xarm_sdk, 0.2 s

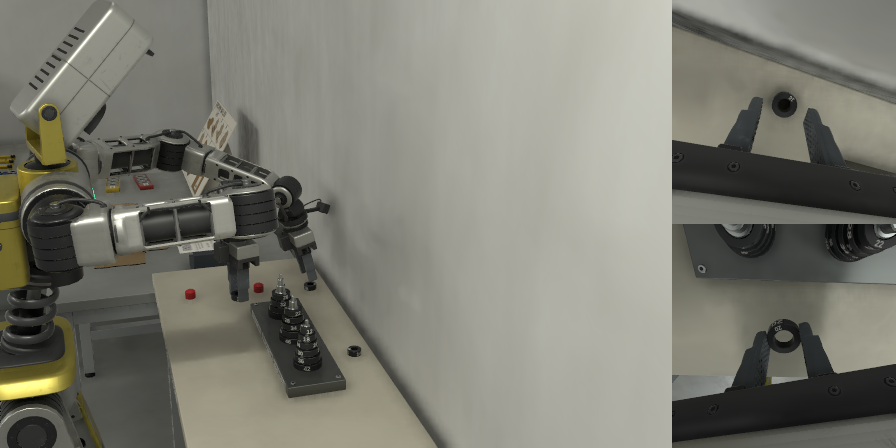R 381 31 104, 0 0 -100, 20 -98 0, 32. L 590 226 44, 25 1 -97, 4 -100 0, 45. Base. Camera 51 -1527 813, 31 89 -33, 94 -33 0
right.set_servo_cartesian([381.1, 30.9, 104.2, 179.8, 0.1, 11.7])
right.set_gripper_position(249)
left.set_servo_cartesian([590.2, 226.0, 43.7, 179.7, -14.2, 2.5])
left.set_gripper_position(346)
base.move(0.0, 0.0, 0.0)

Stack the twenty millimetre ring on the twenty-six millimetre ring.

right.set_servo_cartesian([423.6, 45.7, 126.2, 179.8, -0.2, 11.7])
right.set_gripper_position(178)
left.set_servo_cartesian([590.2, 226.0, 43.6, 179.7, -14.2, 2.5])
